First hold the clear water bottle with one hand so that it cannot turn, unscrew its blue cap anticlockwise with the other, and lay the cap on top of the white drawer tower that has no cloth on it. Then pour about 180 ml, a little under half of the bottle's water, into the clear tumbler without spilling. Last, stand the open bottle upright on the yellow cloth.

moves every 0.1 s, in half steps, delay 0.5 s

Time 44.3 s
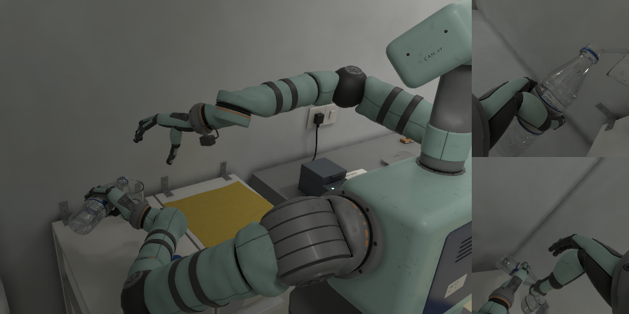C527 R463598446455589507416456530070t512498605i518581605m503580606e569564470 L423648461415548523546588485034t514483604i517433605m502440607e473632374

hold
hold
hold
L503500498506500498500
L503512498518500495500
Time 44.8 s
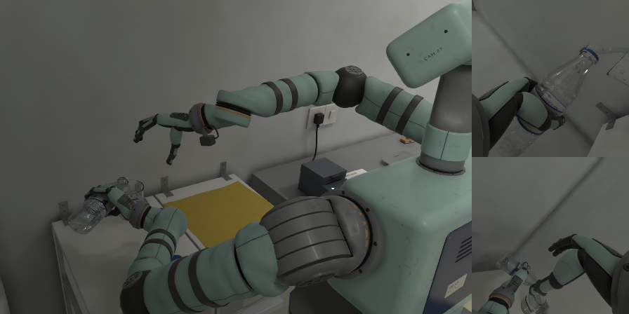C527 R463598446455589507416456530070t512498605i518581605m503580606e569564470 L423648461415548523545588484034t514483604i517433605m502440607e473632373

L504520499528500491500
L504520502534500490500
L504516502534500490500
L506508501534500490500
L504496502534500490500
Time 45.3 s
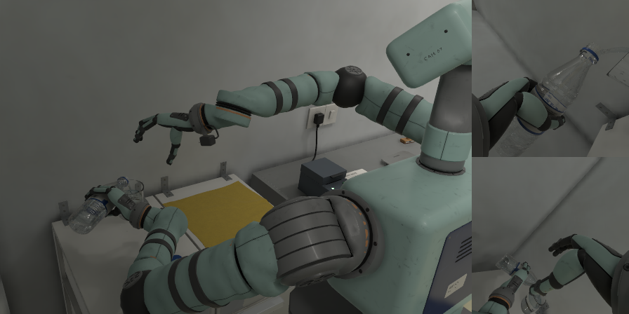C527 R463598446455589507416456530070t512498605i518581605m503580606e569564470 L423649461416548526547588490034t514483604i517433605m502440607e474633374

L504490502534500490500
L507488503532500491500
L506488501520498494500
L503492501508500497500
hold
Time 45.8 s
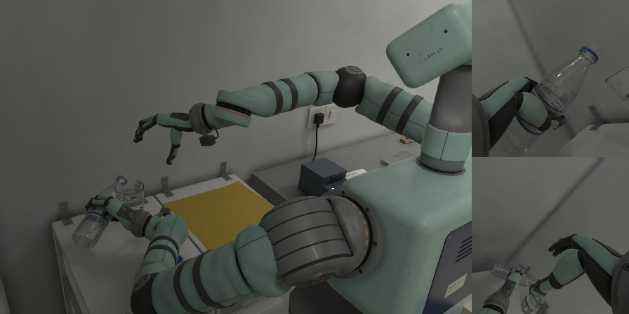C527 R463598446455589507416456530070t512498605i518581605m503580606e569564470 L424654462420545540555582515034t514483604i517433605m502440607e477636376

hold
hold
hold
hold
hold
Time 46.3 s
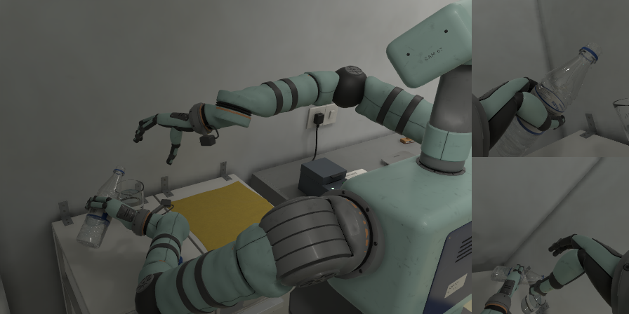C527 R463598446455589507416456530070t512498605i518581605m503580606e569564470 L424652463423541549559574531033t514483604i517433605m502440607e478636377

hold
hold
hold
hold
hold
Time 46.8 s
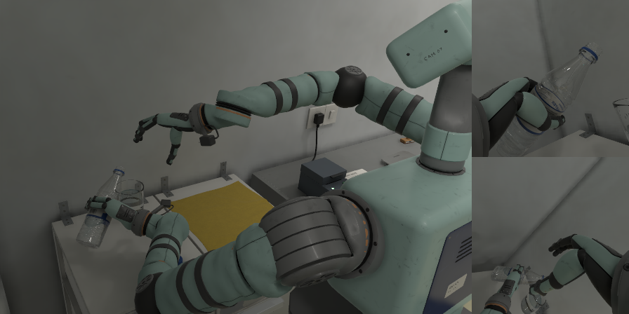C527 R463598446455589507416456530070t512498605i518581605m503580606e569564470 L424652463423541549559574531033t514483604i517433605m502440607e478636377

hold
L513492498502500499500
L525490498505502497500e498500497
L548486500513506494500e501506490
L570480502520508490500e510516486
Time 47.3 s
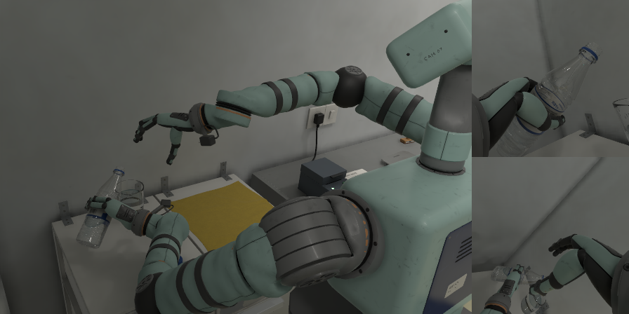C527 R463598446455589507416456530070t512498605i518581605m503580606e569564470 L424652463423541549559574531033t514483604i517433605m502440607e478636377

L584478505525510486500e518522491
L592480509527512487500e524522496
L596482516529512486500e529522505
L594484523528512484500
L591488526528512484500
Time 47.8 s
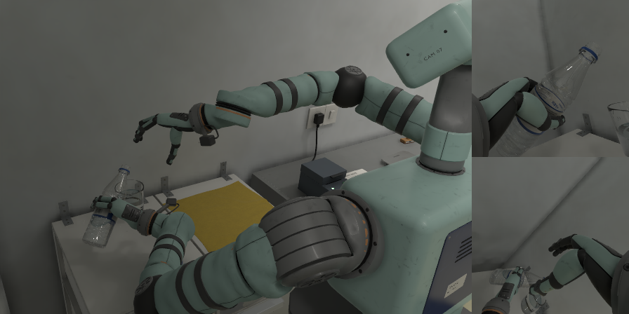C527 R463598446455589507415456530070t512498605i518581605m503580606e569564470 L434650464427540555564568536033t514483604i517433605m502440607e479638374

L589488530529512486500
L588490536529514486500
L588492540528514484500e534508538
L587494546526512485500e536502544
L585498550526512485500e539500549
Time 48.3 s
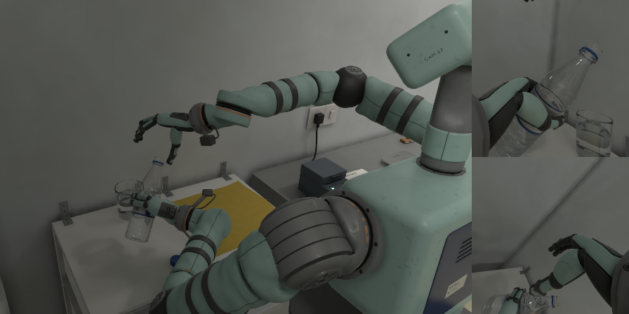C527 R463598446455589507416456530070t512498605i518581605m503580606e569564470 L456647468439534571576549543033t514483604i517433605m502440607e488645376

L581500555527512487500e541494552
L578502557526512485500e542490554
L572502556525512486500e541486552
R503498498 L563506549521510489500e536486548
L543512537513508491500e527488535
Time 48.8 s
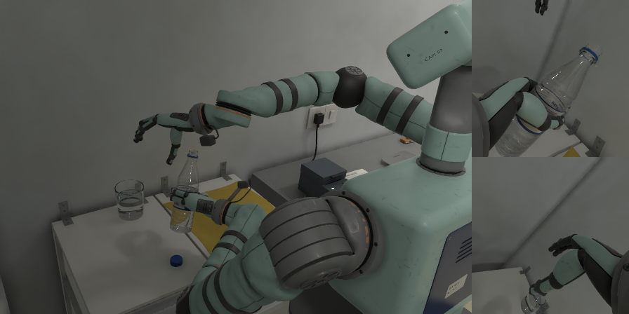C527 R463598446455589507416456530070t512498605i518581605m503580606e569564470 L480645480452520585587525543033t514483604i517433605m502440607e498647386

L525516520507506496500e518492520
L510516505
L503516498
L501510497499500498500
L501504497
